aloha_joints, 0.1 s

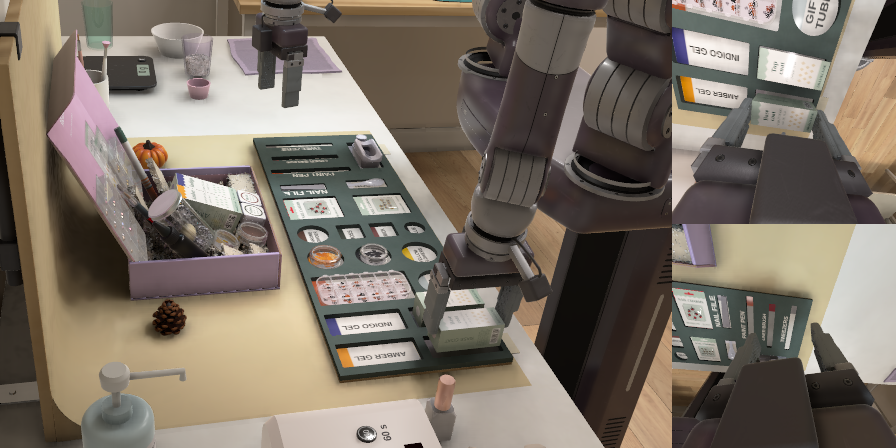R joints 13 13 32 98 0 37 -30, 417 -269 129, 0 0 -100, 30 -95 0, 73. L joints 29 17 29 128 37 12 -156, 278 276 54, 0 -14 -99, -100 1 0, 86. Torso joints 633. Base. Camera 694 1006 674, -26 -81 -52, -96 25 9
[0.499, 0.300, 0.505, 2.236, 0.647, 0.205, -2.720, 0.91, 0.223, 0.233, 0.553, 1.705, 0.000, 0.652, -0.530, 0.78, 0.633, 0.000, 0.000, 0.000]

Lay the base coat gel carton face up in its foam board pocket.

[0.499, 0.278, 0.608, 2.176, 0.725, 0.182, -2.799, 1.00, 0.223, 0.232, 0.553, 1.706, 0.000, 0.652, -0.530, 0.78, 0.633, 0.000, 0.000, 0.000]
